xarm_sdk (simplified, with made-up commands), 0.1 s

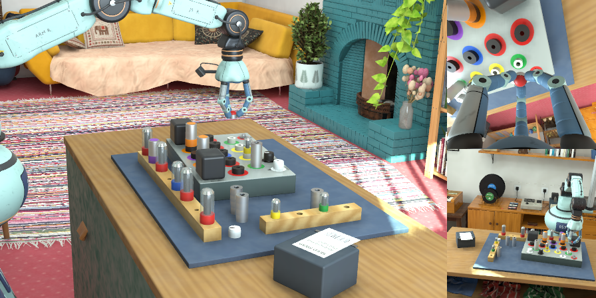R 673 -11 149, 1 -3 -100, 84 54 -1, 19, tips 0 -18 146, 13 7 146, -16 9 146. Base. Camera -61 -1744 646, 36 88 -31, 93 -37 1
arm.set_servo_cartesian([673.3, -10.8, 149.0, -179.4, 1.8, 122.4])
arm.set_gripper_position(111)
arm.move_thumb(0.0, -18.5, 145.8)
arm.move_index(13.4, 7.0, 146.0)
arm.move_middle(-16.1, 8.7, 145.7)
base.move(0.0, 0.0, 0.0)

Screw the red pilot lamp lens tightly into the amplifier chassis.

arm.set_servo_cartesian([684.5, -5.2, 142.5, -179.4, 2.3, 141.8])
arm.set_gripper_position(24)
arm.move_thumb(0.0, -8.8, 141.6)
arm.move_index(2.5, -0.7, 139.9)
arm.move_middle(-5.1, 1.9, 140.1)
base.move(0.0, -0.1, 0.0)
